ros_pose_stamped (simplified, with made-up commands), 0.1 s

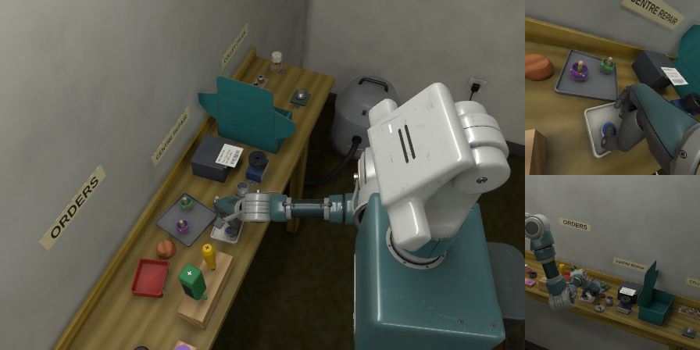R 420 -347 13, 15 13 -98, 64 -76 0, 22, tips 17 21 106, 17 72 107, 6 43 74, -10 40 66, -21 39 60. Base. Camera 221 311 1185, 8 -59 -81, -99 -12 0
pose: {position: {x: 0.4198, y: -0.3467, z: 0.0131}, orientation: {x: -0.935, y: -0.341, z: -0.094, w: 0.037}}
gripper: {position: 0.0216}
thumb: {thumb_x: 0.0166, thumb_y: 0.0211, thumb_z: 0.1065}
index: {index_x: 0.0166, index_y: 0.0723, index_z: 0.1075}
middle: {middle_x: 0.0063, middle_y: 0.0431, middle_z: 0.0743}
ring: {ring_x: -0.0096, ring_y: 0.0404, ring_z: 0.0661}
little: {little_x: -0.0210, little_y: 0.0389, little_z: 0.0595}
base: {forward: 0.0000, left: 0.0000, turn_left: 0.000}

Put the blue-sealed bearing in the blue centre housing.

pose: {position: {x: 0.4182, y: -0.3439, z: 0.0182}, orientation: {x: -0.935, y: -0.341, z: -0.094, w: 0.036}}
thumb: {thumb_x: 0.0162, thumb_y: 0.0217, thumb_z: 0.1067}
index: {index_x: 0.0164, index_y: 0.0723, index_z: 0.1074}
middle: {middle_x: 0.0063, middle_y: 0.0432, middle_z: 0.0744}
ring: {ring_x: -0.0096, ring_y: 0.0404, ring_z: 0.0663}
little: {little_x: -0.0208, little_y: 0.0391, little_z: 0.0590}
